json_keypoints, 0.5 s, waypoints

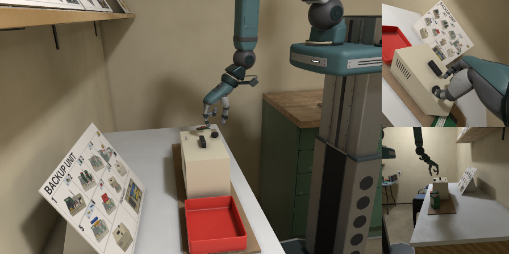R 484 44 229, 1 -2 -100, 99 10 1, 23, tips 15 20 124, 15 73 125, 6 43 75. Camera 785 1007 587, -20 -92 -35, -97 23 -5
{"arm": {"points": [483.3, 46.4, 348.9, 462.8, 41.7, 228.8, 505.8, 46.0, 229.1], "thumb": [15.2, 19.9, 124.4], "index": [15.2, 73.2, 125.3], "middle": [6.3, 43.2, 74.7]}}

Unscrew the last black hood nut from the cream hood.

{"arm": {"points": [483.3, 35.0, 339.8, 462.6, 29.7, 219.8, 505.4, 33.2, 220.0], "thumb": [15.4, 20.6, 124.1], "index": [15.1, 73.3, 125.3], "middle": [6.3, 43.2, 74.8]}}
